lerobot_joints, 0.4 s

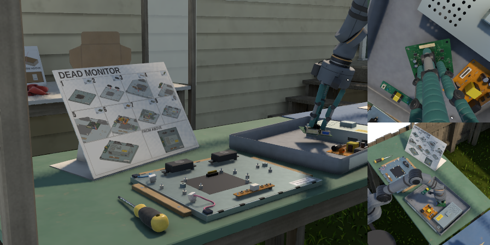R joints 15 14 46 96 -145 -33 144, 647 -207 71, 28 9 -95, -11 -99 -12, 28. Torso joints 813. Base. Camera -257 973 362, 80 -57 -20, -58 -81 0
{"j1.pos": 14.5, "j2.pos": 14.5, "j3.pos": 45.9, "j4.pos": 96.2, "j5.pos": -144.6, "j6.pos": -33.0, "j7.pos": 143.8, "grip.pos": 22, "t1.pos": 813.0, "forward.pos": 0.0, "left.pos": 0.0, "turn_left.pos": 0.0}

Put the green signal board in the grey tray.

{"j1.pos": 14.2, "j2.pos": 14.2, "j3.pos": 50.7, "j4.pos": 96.4, "j5.pos": -142.4, "j6.pos": -27.3, "j7.pos": 138.9, "grip.pos": 15, "t1.pos": 813.0, "forward.pos": 0.0, "left.pos": -0.1, "turn_left.pos": 0.0}
